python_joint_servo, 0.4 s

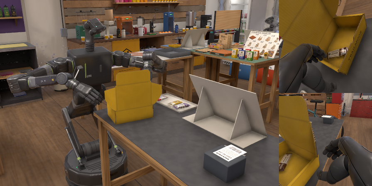R joints 81 67 -68 119 71 -38 64, 525 -155 148, 12 65 -75, 98 6 21, 44, tips 15 18 124, 21 76 125, 4 77 126, -13 76 122, -28 79 109. L joints 79 52 -52 113 80 -79 11, 494 168 132, 0 0 -100, -71 71 0, 72, tips 15 -3 124, 21 -90 125, 4 -90 125, -12 -92 121, -28 -93 108. Torso joints 188. Base. Camera 1794 -678 643, -80 50 -32, 53 84 -2
right.servo_j([1.416, 1.171, -1.187, 2.077, 1.232, -0.657, 1.110])
right.gripper.move(0.044)
right.move_thumb(0.015, 0.018, 0.124)
right.move_index(0.021, 0.076, 0.125)
right.move_middle(0.004, 0.077, 0.126)
right.move_ring(-0.013, 0.076, 0.122)
right.move_little(-0.028, 0.079, 0.109)
left.servo_j([1.387, 0.902, -0.904, 1.975, 1.394, -1.379, 0.185])
left.gripper.move(0.072)
left.move_thumb(0.015, -0.003, 0.124)
left.move_index(0.021, -0.090, 0.125)
left.move_middle(0.004, -0.090, 0.125)
left.move_ring(-0.012, -0.092, 0.121)
left.move_little(-0.028, -0.093, 0.108)
torso.move(0.188)
base.move(0.000, 0.000, 0.000)

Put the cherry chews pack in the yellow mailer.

right.servo_j([1.416, 1.169, -1.188, 2.076, 1.232, -0.658, 1.109])
right.move_little(-0.028, 0.078, 0.109)
left.servo_j([1.329, 1.129, -0.848, 2.153, 1.328, -1.395, 0.471])
left.gripper.move(0.073)
left.move_index(0.021, -0.091, 0.125)
left.move_middle(0.004, -0.091, 0.125)
